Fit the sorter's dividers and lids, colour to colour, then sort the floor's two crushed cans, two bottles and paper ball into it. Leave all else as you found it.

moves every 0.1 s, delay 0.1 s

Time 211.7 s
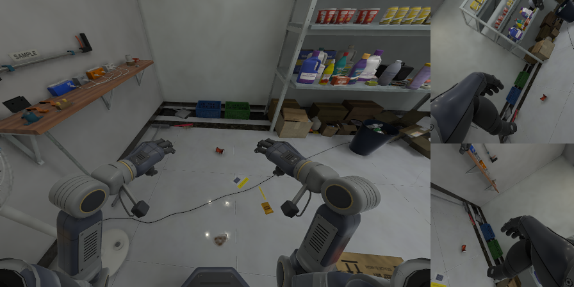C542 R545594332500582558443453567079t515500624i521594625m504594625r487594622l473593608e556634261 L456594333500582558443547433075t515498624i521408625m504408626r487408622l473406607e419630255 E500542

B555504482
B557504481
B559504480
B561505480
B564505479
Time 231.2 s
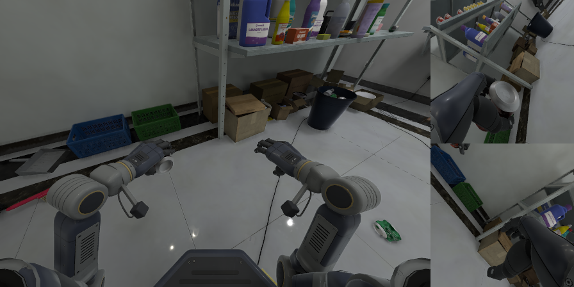C542 R545594332500582557443453567079t515500624i521594625m504594625r487594622l473593608e555634260 L455594332500582558443547433064t515486624i521404627m504410625r487411622l473409608e416629250 E500542

B543487443
B547485437
B550484433
B553483429
B556482425
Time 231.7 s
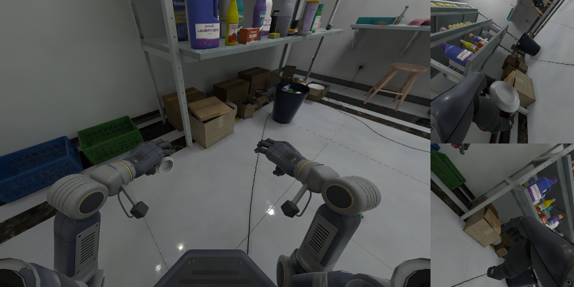C542 R545594332500582557443453567079t515500624i521594625m504594625r487594622l473593608e555634260 L455594332500582558443547433064t515486624i521404627m504410625r487411622l473409608e415629248 E500542

B558481422
B559480421
B560480420
B561480419
B560480419
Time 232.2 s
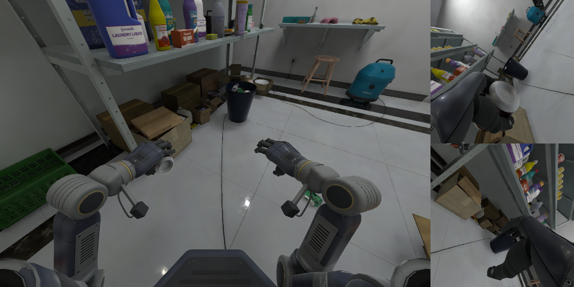C542 R545594332500582557443453567079t515500624i521594625m504594625r487594622l473593608e554634259 L455594332500582558443547433064t515486624i521404627m504410625r487411622l473409608e415629247 E500542

B559481421
B558481423
B556482426
B553483429
Lt501488500 B550484433
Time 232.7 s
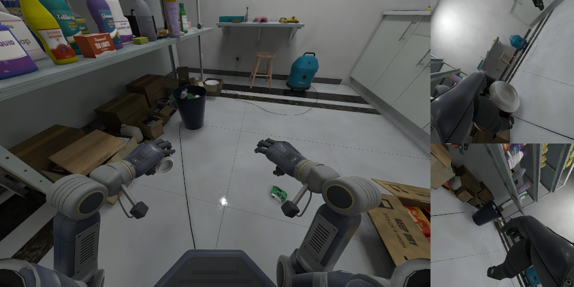C542 R545594332500582557443453567079t515500624i521594625m504594625r487594622l473593608e556634261 L455594332500582557443547433064t515486624i521404627m504410625r487411622l473409608e416629253 E500542

B547485438
B543487444
B538489449
B533491456
B527492463
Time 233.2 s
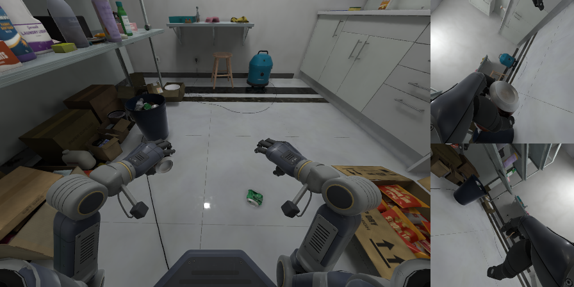C542 R545594332500582557443453567079t515500624i521594625m504594625r487594622l473593608e555634260 L455594332500582557443547433065t516487625i521404627m504410625r487411622l473409608e415629250 E500542

B522493471
B517495478
B511497486
B505499493
hold
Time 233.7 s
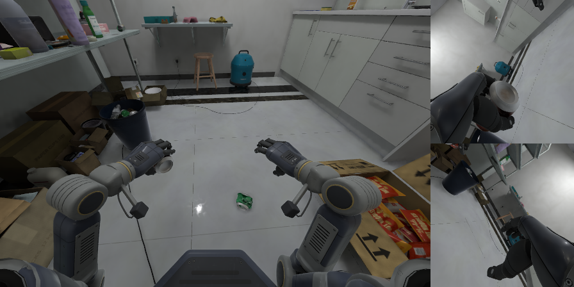C542 R545594332500582557443453567079t515500624i521594625m504594625r487594622l473593608e556634261 L455594332500582557443547433065t516487625i521404627m504410625r487411622l473409608e416629253 E500542

hold
hold
hold
B503500500
B512501500
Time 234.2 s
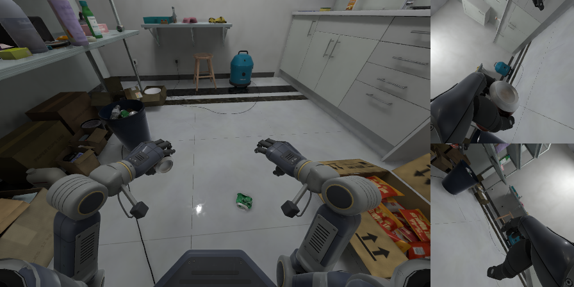C542 R545594332500582557443453567079t515500624i521594625m504594625r487594622l473593608e556634261 L455594332500582558443547433065t516487625i521404627m504410625r487411622l473409608e416629253 E500542

B523501500
B528501500
B520501500
hold
hold
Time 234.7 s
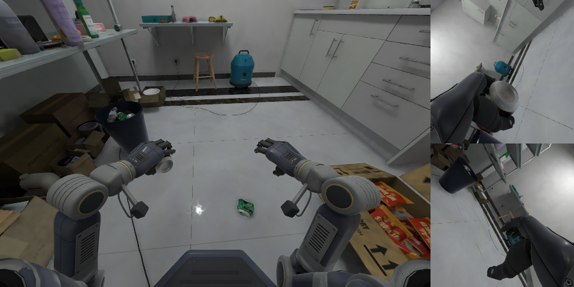C542 R545594332500582557443453567079t515500624i521594625m504594625r487594622l473593608e556634260 L455594332500582557443547433065t516486625i521404627m504410625r487411622l473409608e416629252 E500542

hold
hold
Lt499488499m501506500
hold
hold
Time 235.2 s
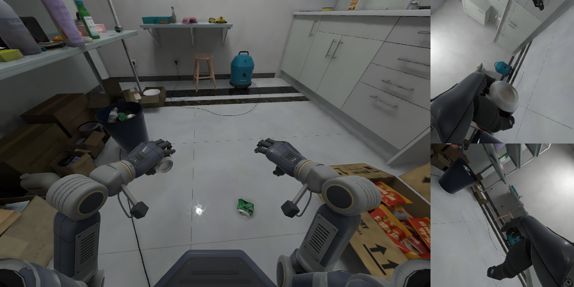C542 R545594332500582557443453567079t515500624i521594625m504594625r487594622l473593608e556634261 L455594332500582558443547433065t515486625i521404627m504410625r487410622l473409608e416629253 E500542

Rt500499500i500502500
Rt500490499i500511497m500506499r500503499
Rt500477493i500524490m500519494r500513496l499509496
Rt498471487i499527487m500529488r500523492l498519489
Rt500475484i500524485m500529485r500526489l497525483
Rt499486489i500514490m500518489r500523487l498522482
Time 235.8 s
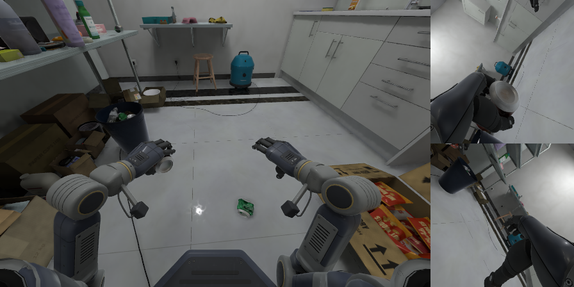C542 R545594332500582557443453567096t515479619i521616617m504611620r487606618l472601604e556634261 L455594332500582558443547433065t515486625i521404627m504410625r487410622l473409608e416629253 E500542

Rt501494494i500507494m500509493
Rt501498497r500508494
Rl499504495
R500506500499499499500t500507506i500491508m500491508r500491508l502495506
R500517502498497498500t500512509i500488510m500488510r500488510l502490510
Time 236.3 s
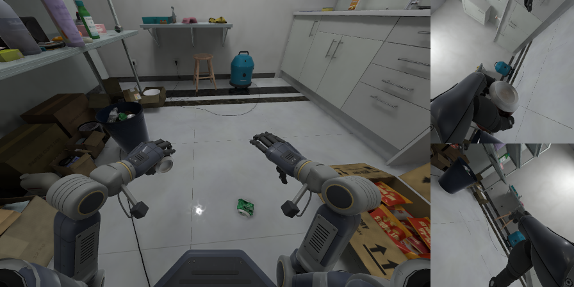C542 R545594332500582557443453567096t515464607i521630607m504630608r487630605l470623586e556634261 L455594332500582558443547433065t515486625i521404627m504410626r487410622l473409608e416629253 E500542

R501530504497495498500t500511509i500488510m500488510r500488509
R501540505496494497500t500508505i500494504m500494504l501496504
R501547506495493496500t500501502i500499501m500499500l500499501
R501551506495492495500t500498498i500497501m500499500
R501552506495492495500t500497498i500498501m500498501l500499501
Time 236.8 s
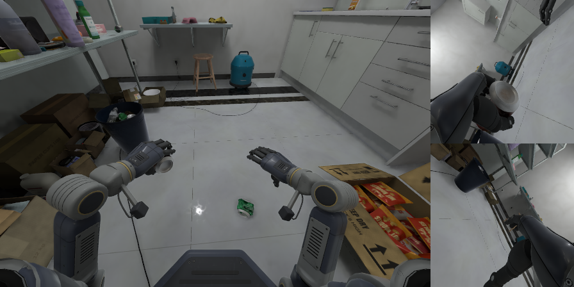C542 R545612335499586551434461564096t515477617i521617617m504618618r487617615l472614595e554637248 L455594332500582558443547433065t515486625i521404627m504410626r487410622l473409608e416629253 E500542

R500552506495492495500t500500499 Lt501488499i499500500
R500552507495492495500t500503502i500501500m500501500
R500552507495492495500t500505502i500498501m500499500
R501552506494492495500t500500501i501500500m500500501
R501552506494492495500t500501500i500499500m500499500
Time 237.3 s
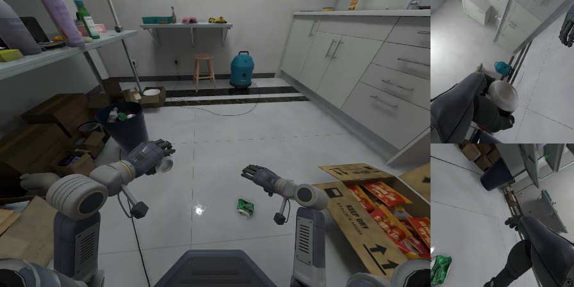C542 R546642338500591542422474556096t515477617i521616618m504617619r487617615l472613596e552637239 L455594332500582558443547433064t516485624i520403627m504409626r487410622l473409608e416629253 E500542

R500551507495492495500i500501499m500500501 Lt499490499m500507499r500502500
R500551507495492495500i500501500
R500551507495492495500
R500551506495492495500
R501550506495492495500t501499500
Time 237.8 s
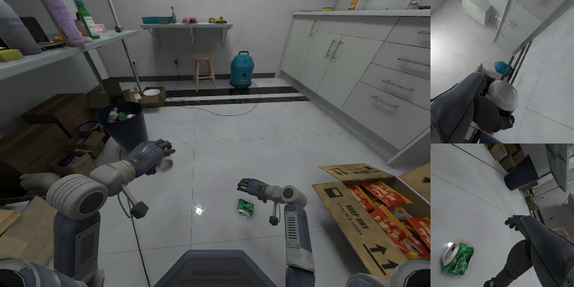C542 R546671342503595532412488545096t515479617i521616618m504616620r487617615l472613596e553637243 L455594332500582558443547433064t516485624i520403627m504409625r487410622l473409608e416629253 E500542

R501549506495493496500
R500544506495493496500
R499537505496494496500t499500501
R500524503498496498500
R500510500t499500500 Lt498490499i500501500
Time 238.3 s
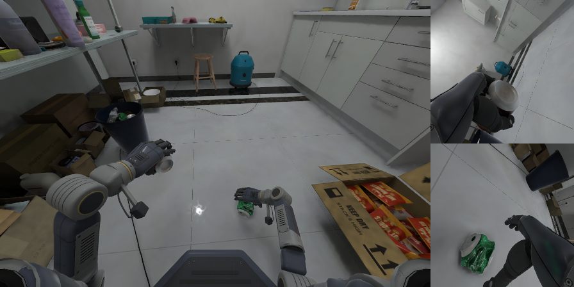C542 R546699345508597523405500532096t515478618i521616619m504616620r487617615l472613596e555636255 L455594332500582558443547433064t516485624i520403627m504409625r487410622l473409608e416629253 E500542

hold
hold
hold
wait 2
R501499501
hold
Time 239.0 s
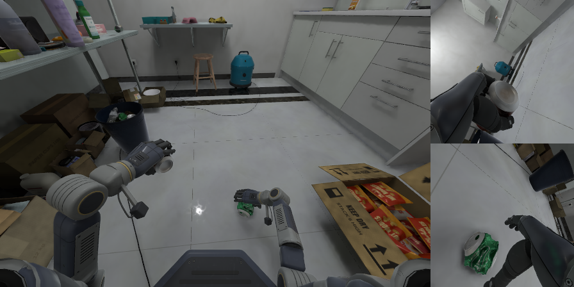C542 R546700345507597523405500532096t515478618i521616619m504616620r487617615l472613596e555636255 L455594332500582558443547433064t515486624i521403627m504410625r487410622l473409608e416629253 E500542

hold
hold
R500510501
R500520502500500499500
R501526503
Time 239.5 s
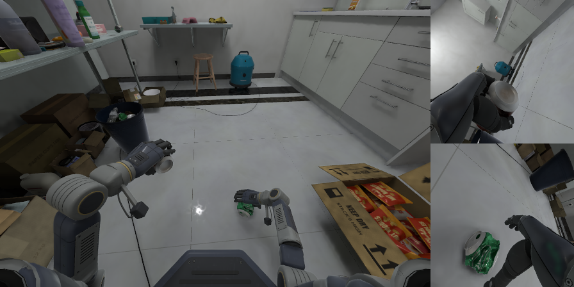C542 R546703345507597523405500532096t515478618i521616619m504616620r487617615l472613596e555635256 L455594332500582558443547433064t515486624i521403627m504410625r487410622l473409608e416629253 E500542

R501528503
R501526503
R501521502
R501516502
R501513502
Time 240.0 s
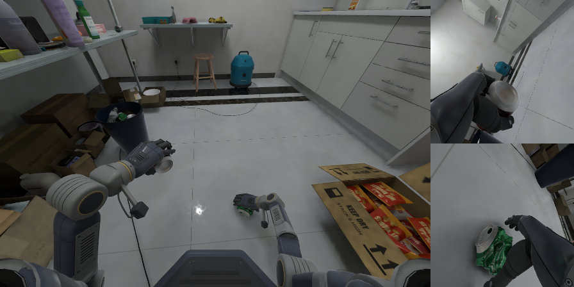C542 R547717347508597523405500532096t515478617i521616619m504616620r487617615l472613596e557634262 L455594332500582558443547433064t515486624i521403627m504410625r487410622l473409608e416629253 E500542

R500507501
hold
hold
Rt500504502i500494503m500495503r500496503l500496503
R500500499t500505503i500493504m500494503l500495504
Rm500494503r500495503
